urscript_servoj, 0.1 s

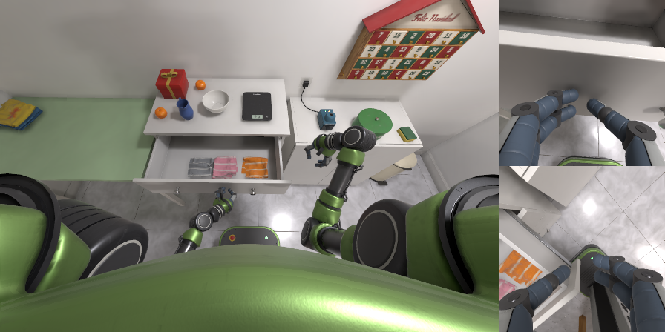R joints 21 1 126 40 -108 128, 443 -291 1023, 0 0 -100, -65 -76 0, 29, tips 0 -24 145, 12 22 146, -12 22 147. L joints -19 -41 115 58 -30 49, 346 118 862, 77 0 -64, 0 -100 0, 11, tips 0 15 145, 12 -13 146, -12 -14 147. Torso joints 699. Base. Head 0 64. Camera 91 0 1684, 44 0 -90, 0 -100 0
servoj([0.3736, 0.0247, 2.2024, 0.6949, -1.8793, 2.2378]) # right
rq_move(197) # right
set_thumb([0.000, -0.024, 0.145]) # right
set_index([0.012, 0.022, 0.146]) # right
set_middle([-0.012, 0.022, 0.147]) # right
servoj([-0.3266, -0.7214, 2.0151, 1.0145, -0.5158, 0.8473]) # left
rq_move(232) # left
set_thumb([0.000, 0.015, 0.145]) # left
set_index([0.012, -0.013, 0.146]) # left
set_middle([-0.012, -0.014, 0.147]) # left
set_torso([0.699])
set_base([0.000, 0.000, 0.0000])
set_head([0.0020, 1.1205])

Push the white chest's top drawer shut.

servoj([0.3730, 0.0258, 2.2005, 0.6946, -1.8790, 2.2381]) # right
rq_move(198) # right
set_thumb([0.000, -0.024, 0.146]) # right
servoj([-0.2668, -0.6595, 1.9752, 1.0554, -0.5620, 0.7685]) # left
rq_move(229) # left
set_index([0.012, -0.015, 0.148]) # left
set_middle([-0.012, -0.014, 0.146]) # left
set_base([0.000, 0.000, -0.0002])
